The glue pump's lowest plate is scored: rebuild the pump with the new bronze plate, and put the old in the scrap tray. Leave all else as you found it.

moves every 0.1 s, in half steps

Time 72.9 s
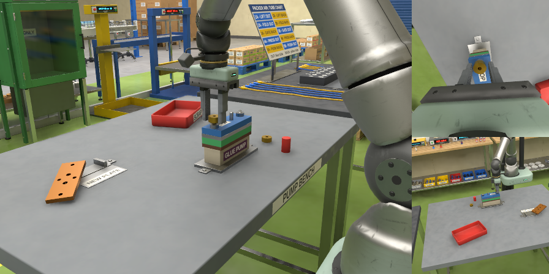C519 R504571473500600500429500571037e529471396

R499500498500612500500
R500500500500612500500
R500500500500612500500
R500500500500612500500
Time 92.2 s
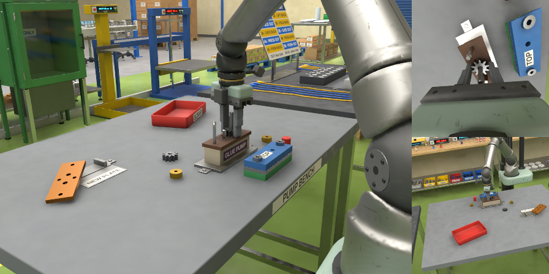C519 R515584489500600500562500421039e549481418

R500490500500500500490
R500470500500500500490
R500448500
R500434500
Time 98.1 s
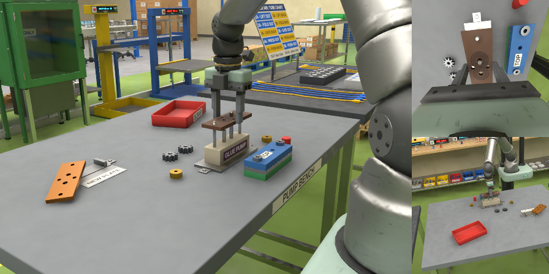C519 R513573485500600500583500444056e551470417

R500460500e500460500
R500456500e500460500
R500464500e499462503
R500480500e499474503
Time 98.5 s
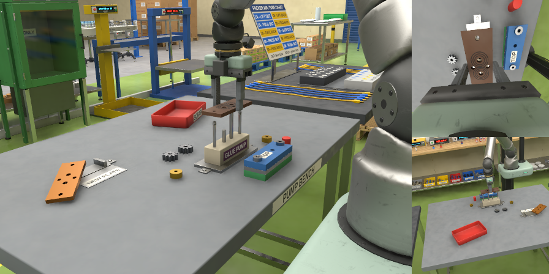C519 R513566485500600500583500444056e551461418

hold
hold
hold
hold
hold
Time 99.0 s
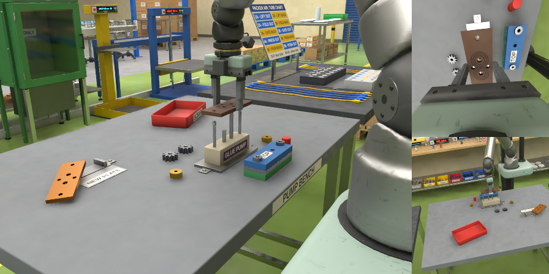C519 R513566485500600500583500444056e551460418

B500498500
B500492500
B500484500
B500475500
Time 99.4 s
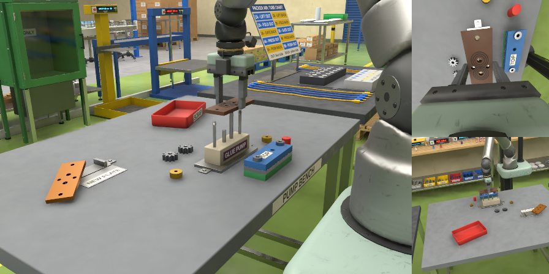C519 R515566489500600500583500444056e552460421

B500468500
B500461500
R500496500 B500455500
B499449499
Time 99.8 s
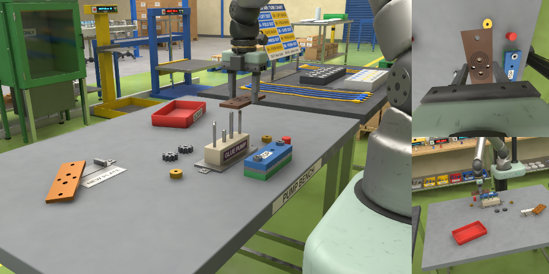C519 R525566505500600500583500444056e562460435

B499444499
B500440500
B500436500
B500433500
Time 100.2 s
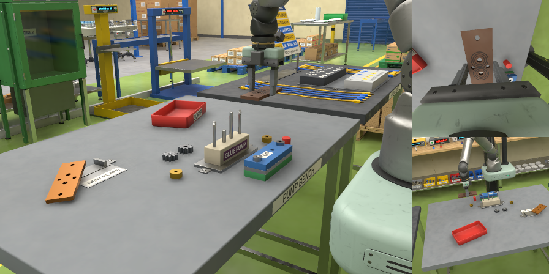C519 R541566527500600500582500443056e577460457

B500432500
B500432499
B500432499
B500432500
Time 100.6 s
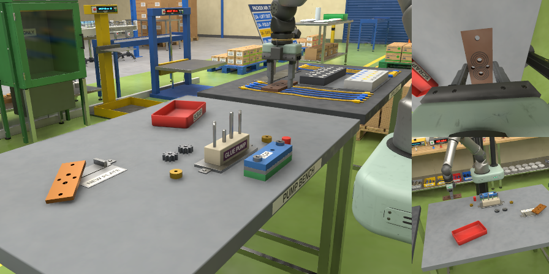C519 R559566553500600500582500443056e594460483

B500434500
B500438500
B500442500
B500446500
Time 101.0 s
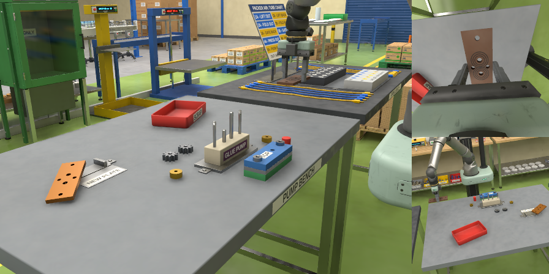C519 R574566576500600500582500443056e610460506

B499451499
B499458499
B501465500
B501471500
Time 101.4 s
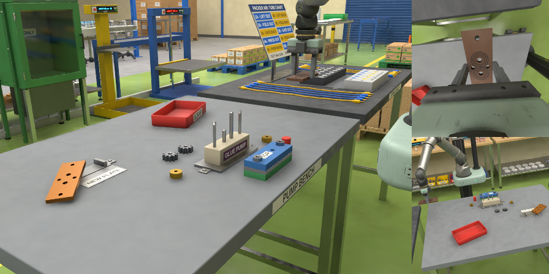C519 R584566591500600500582500443056e621460522

B499479500
B499487500
B501494500
hold
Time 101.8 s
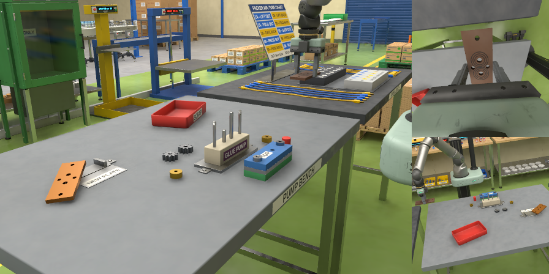C519 R587566595500600500582500443056e625460528

hold
hold
hold
R477498495500498500500
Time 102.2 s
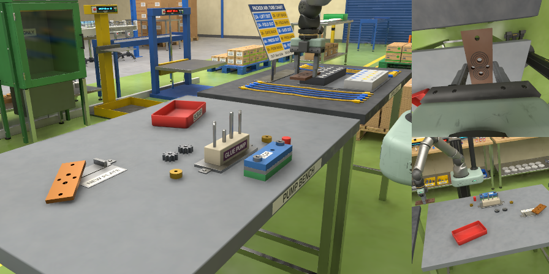C519 R586566595500600500582500443056e624460528

R452500491501496502500
R423504486501494504500
R405506482503494508500
R393506480503492509500
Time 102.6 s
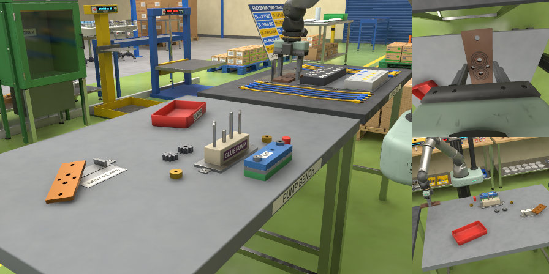C519 R568568592496600501585504447056e618462529

R393506480503492509500
R393508480503492509500
R393506480503492509500
R393508480505494509500
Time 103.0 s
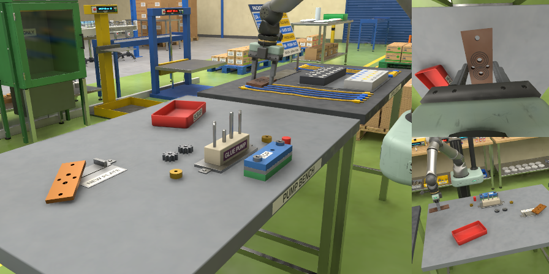C519 R544570588489599503587511453056e608467530

R396508481505494509500
R396508481503492509500
R396508481503492509500
R394508482505492509500
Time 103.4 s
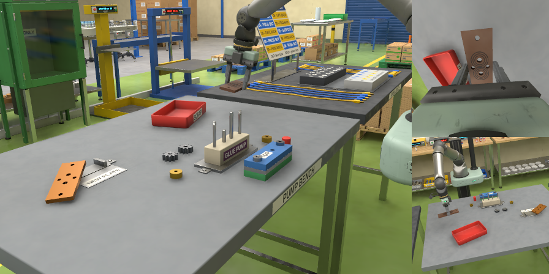C519 R521573584482598506589518458056e597475530

R393510480505492509500
R395510479505492509500
R396512481505492509500
R394512482504492505500
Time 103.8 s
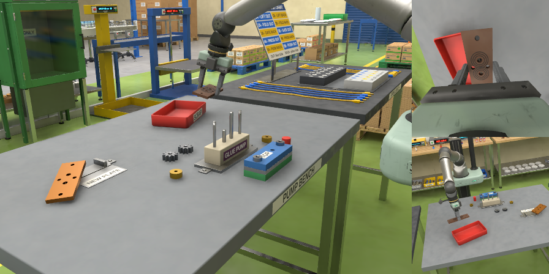C519 R497577580477597508590525464056e583486529

R396514481503494503500
R403518483503494501500
R411518487503494501500
R435522489503496501500
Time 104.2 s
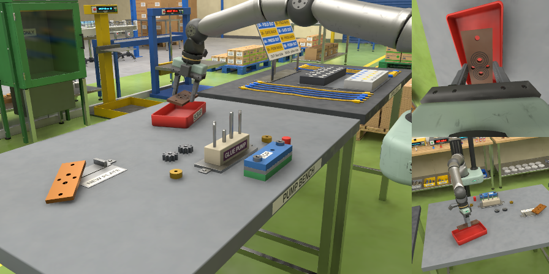C519 R476582576476597508592525469056e567507525

R464520494501496502500
R485508501501498502500
R494500502
hold
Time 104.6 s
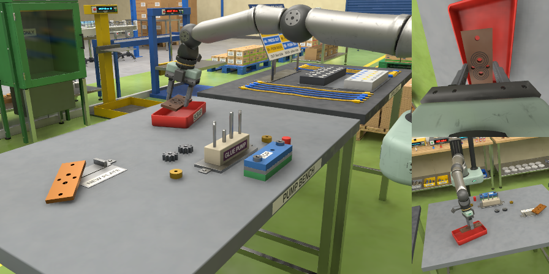C519 R473585576476597508592525470056e562517522

hold
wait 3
R500494500
hold
hold
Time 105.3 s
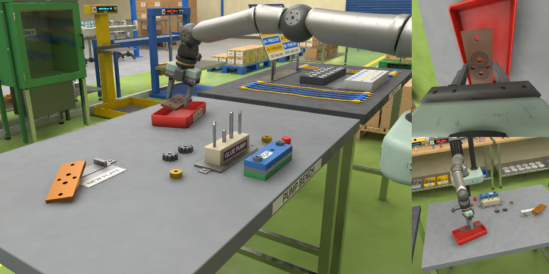C519 R473584576476597508592526470056e562517522

R500512500
R502532499
R502542499499500498500
R503542501
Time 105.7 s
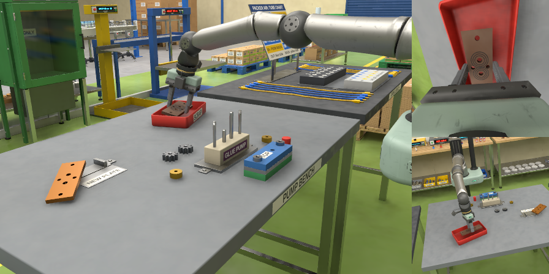C519 R473592576476597508592525470056e562521522

R502532499
R503518501
R501506502
hold
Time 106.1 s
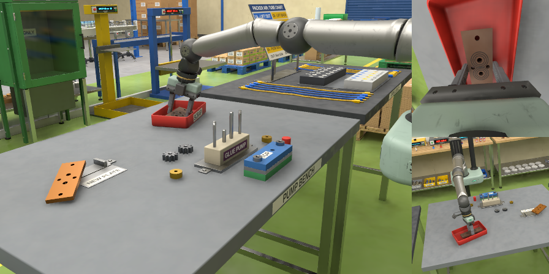C519 R473596576477597508592525470056e561525522

hold
R500496500500500500500
hold
R500500500500500500510
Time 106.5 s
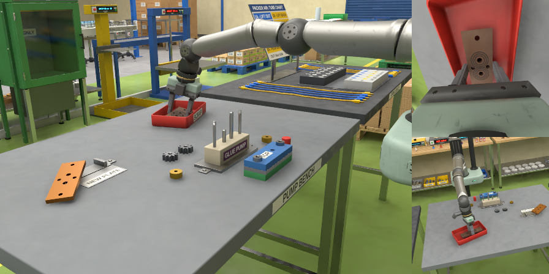C519 R473596576477597508592524470056e561526522

hold
hold
hold
R500492500
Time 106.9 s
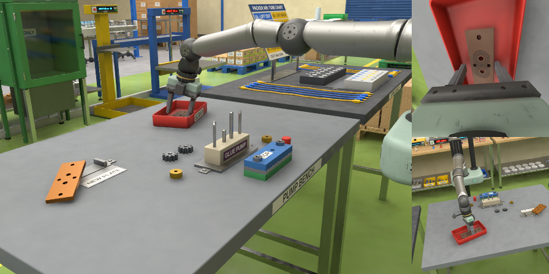C519 R473596576477597508592524470066e561526522

R500476500
R500456500
R500444500
R500444500
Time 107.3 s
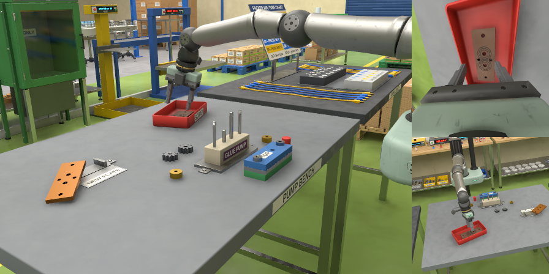C519 R473586576477597508592525470066e562521522

R499456498
R500474500
R500490500
hold
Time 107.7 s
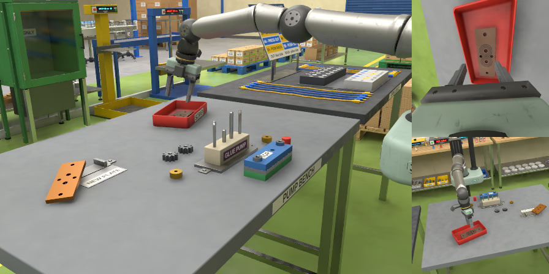C519 R473581576477597508592524470066e562518521

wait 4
R500502500
hold
hold
hold
B500503500
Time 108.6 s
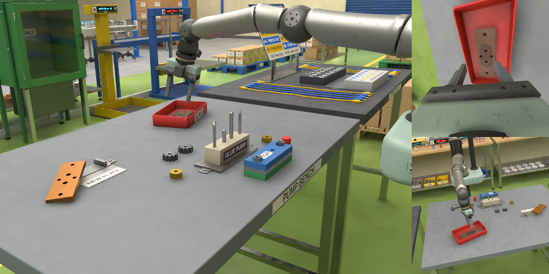C519 R473581576477597508592524470066e562518521

B500510500
R499500498 B500519500
B500529500
B500539500
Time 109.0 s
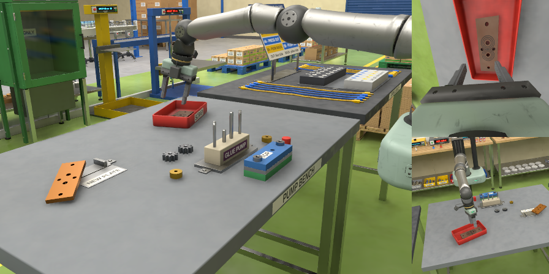C519 R469581570477597507592524470066e558517515

B500547500
R499500498 B500553501
B500559501
B500563500
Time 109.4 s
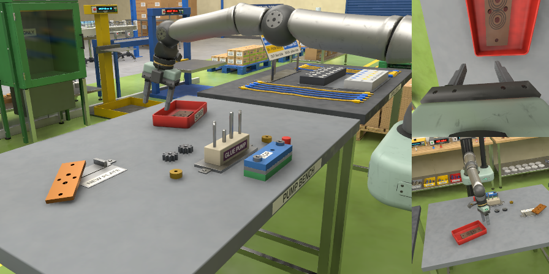C519 R456581550477597507592524470066e544517496

B500565500
B500565500
B500565500
B500563501
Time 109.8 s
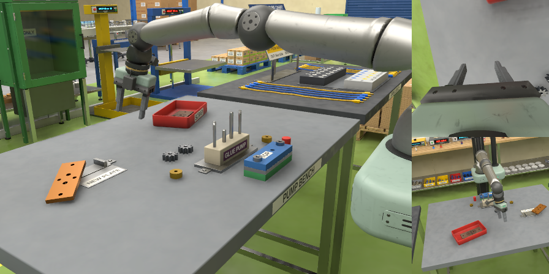C519 R439581525477597508592524470066e528517471

B500559501
B500553500
B500546500
B500539500
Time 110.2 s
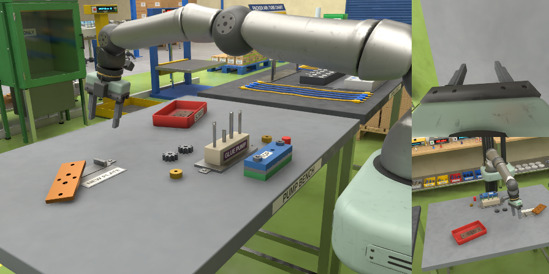C519 R425581505477597508592524470066e514517451

B500530500
B500521500
B500511500
hold
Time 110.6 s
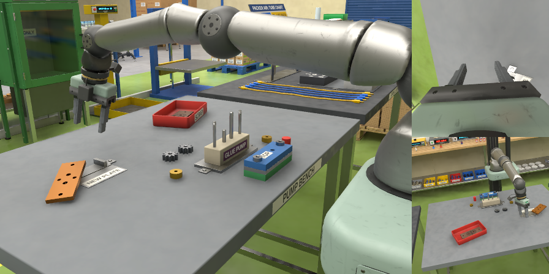C519 R420581496477597508592524470066e509517443

hold
hold
hold
hold
hold
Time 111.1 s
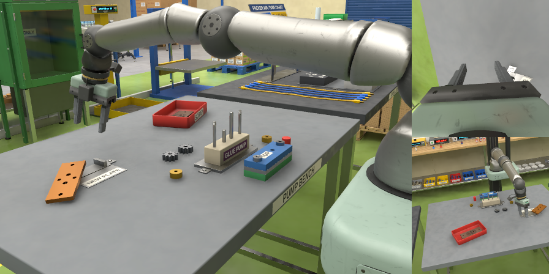C519 R420581497477597507592524470066e509517443

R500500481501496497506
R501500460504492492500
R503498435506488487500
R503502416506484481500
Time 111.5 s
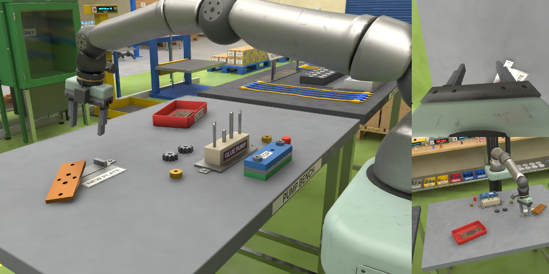C519 R420581488482598509595520476072e509508440

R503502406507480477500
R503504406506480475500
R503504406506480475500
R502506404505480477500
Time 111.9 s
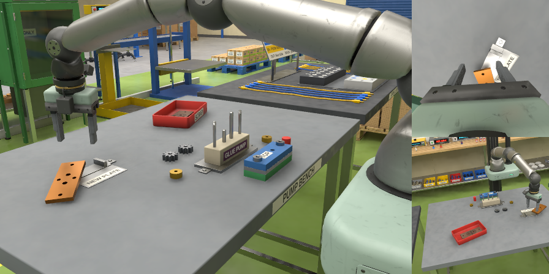C519 R421582467498599512600503492072e504502430

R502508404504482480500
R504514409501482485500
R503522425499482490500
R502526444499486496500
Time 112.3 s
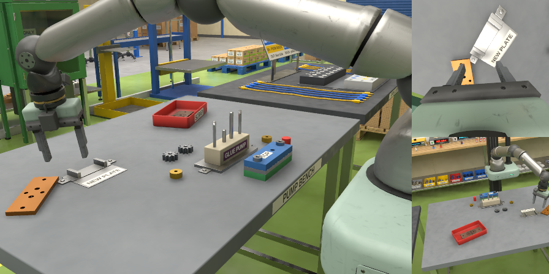C519 R421585448508599514599491506072e500500420

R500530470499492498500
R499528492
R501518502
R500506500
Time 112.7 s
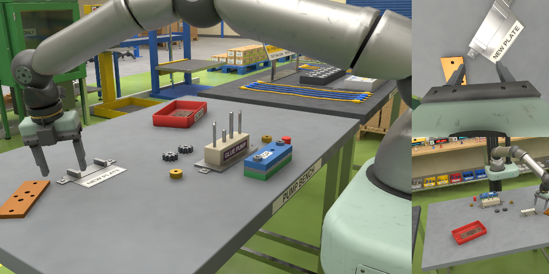C519 R421591444509599514599490510072e499501419

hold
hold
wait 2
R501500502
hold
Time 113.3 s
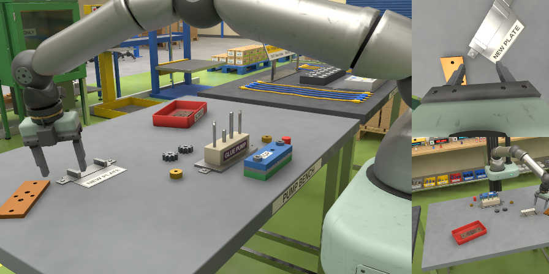C519 R421591444509599514599490510072e499501419

hold
hold
R488498489497502503500
R472496476493502505500
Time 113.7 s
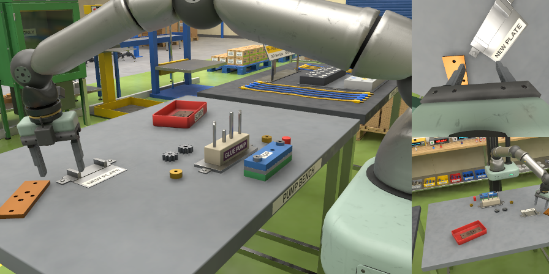C519 R419590443507599512599492509072e499502419

R456496460488502508500
R444500450484504510500
R441508446484504510500
R446518453489504506500
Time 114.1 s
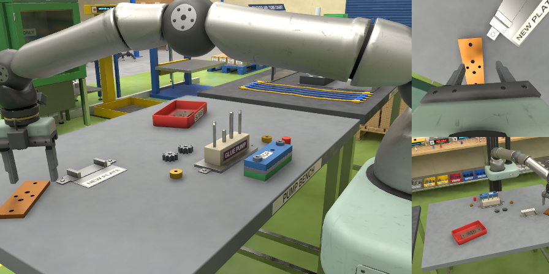C519 R407591432501600501600499507072e495513415

R467524471495504504500
R487528486
R495514498
hold
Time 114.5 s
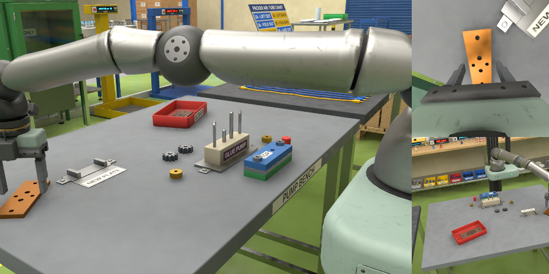C519 R404595429500600500600500505072e492524411

R500500500
hold
hold
R500516500
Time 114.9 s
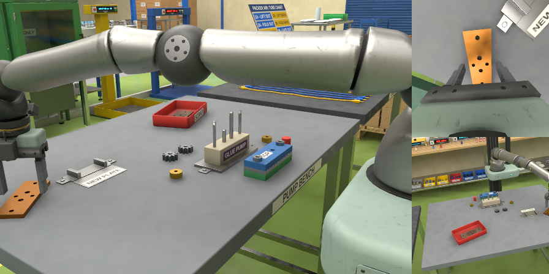C519 R404596429500600500600500505072e492524411

R500528500
R500522500
hold
hold
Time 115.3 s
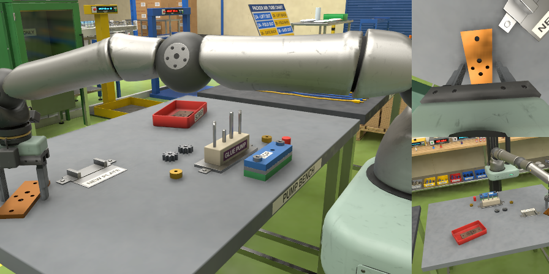C519 R404599429500600500600500505072e492527411

hold
R500500500500500500460
R500500500500500500460
R499500498500500500460
R500500500500500500490
